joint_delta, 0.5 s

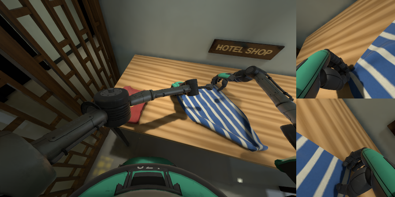R joints 45 50 -30 55 75 -53 -32, 596 -473 819, 0 0 -100, 97 26 0, 45, tips 14 17 125, 21 77 125, 4 77 126, -12 77 122, -28 80 110. L joints 68 -18 -89 49 24 -72 83, 526 -199 816, 5 0 -100, -100 -7 -5, 0, tips 16 -47 121, 20 -58 126, 3 -52 124, -13 -49 122, -28 -52 109. Torso joints 276. Base. Head 0 48. Camera 117 0 1322, 60 0 -80, 0 -100 0

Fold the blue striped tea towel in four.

R500494500489501505491501t500500500i500500500m500500500r500500500l500500500 L499499500496501502499500t503479489i499520492m501505497r500500500l500499500
